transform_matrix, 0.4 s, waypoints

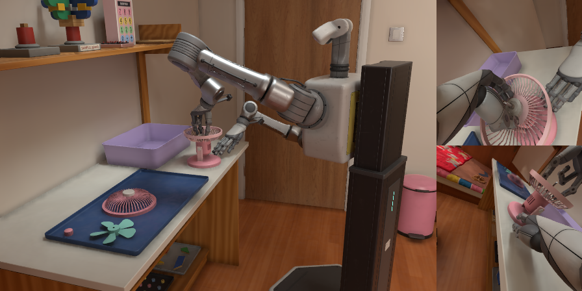R 574 -41 0, 1 5 -100, 10 99 6, 39, tips 30 105 101, 29 155 104, 5 166 110, -19 157 105. L 608 137 144, 0 0 -100, -98 19 0, 45, tips 13 -19 134, 26 -80 135, 6 -82 135, -11 -47 60. Base. Camera -539 1296 594, 64 -70 -30, -74 -67 -3
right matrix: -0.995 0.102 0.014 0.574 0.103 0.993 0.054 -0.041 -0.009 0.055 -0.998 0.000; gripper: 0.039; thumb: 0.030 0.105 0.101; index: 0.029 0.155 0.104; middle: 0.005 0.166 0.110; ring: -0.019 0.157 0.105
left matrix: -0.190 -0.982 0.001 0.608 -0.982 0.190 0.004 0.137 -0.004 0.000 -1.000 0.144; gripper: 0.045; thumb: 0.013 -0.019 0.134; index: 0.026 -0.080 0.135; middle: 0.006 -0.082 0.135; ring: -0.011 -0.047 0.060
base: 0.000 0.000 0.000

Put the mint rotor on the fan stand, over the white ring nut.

right matrix: -0.995 0.103 0.001 0.573 0.103 0.995 0.004 -0.042 0.000 0.004 -1.000 -0.006; gripper: 0.024; thumb: 0.030 0.104 0.101; middle: 0.005 0.152 0.124; ring: -0.019 0.156 0.106
left matrix: -0.020 -1.000 0.015 0.594 -1.000 0.020 0.002 0.177 -0.002 -0.015 -1.000 0.202; gripper: 0.049; thumb: 0.013 -0.018 0.134; index: 0.025 -0.084 0.135; middle: 0.007 -0.084 0.135; ring: -0.011 -0.044 0.070
